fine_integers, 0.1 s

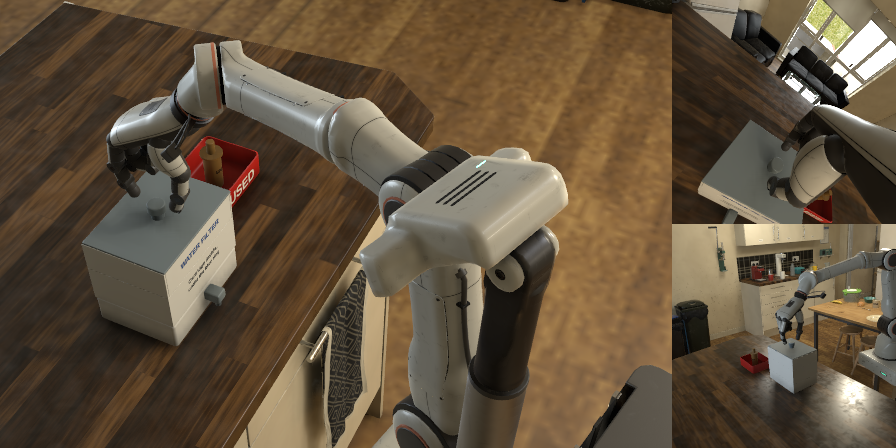R 643 -40 231, 0 0 -100, 97 23 0, 35, tips 21 28 176, 21 105 178, 9 64 95, -14 57 86, -32 58 77. Base. Camera -265 636 1279, 44 -55 -71, -78 -63 0
64318,-4009,23107,19498,24612,-48,3498,2111,2791,17598,2124,10468,17785,930,6370,9534,-1417,5695,8613,-3164,5837,7718,0,0,0

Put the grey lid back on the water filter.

63212,-4284,26693,19503,24611,-55,3956,2115,2391,17594,2140,10844,17781,831,6200,10404,-1416,5722,8979,-2972,5560,8184,-8,1,0
